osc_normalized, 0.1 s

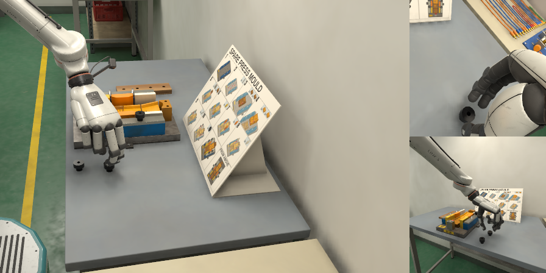R 560 -288 54, 1 -2 -100, 40 -91 2, 37, tips 21 37 177, 34 95 178, 9 95 178, -14 57 94, -30 56 85. Base. Camera 517 -1343 750, 25 82 -52, 97 -25 6

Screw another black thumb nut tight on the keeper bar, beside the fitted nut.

[-0.001, -0.015, -0.035, -0.010, 0.002, -0.015, 0.46, 0.000, 0.000, 0.000, 0.000, 0.000, 0.000, 0.000, 0.000, 0.000, 0.000, 0.000, 0.000, 0.000, 0.000, 0.000, 0.000, 0.000, 0.000]
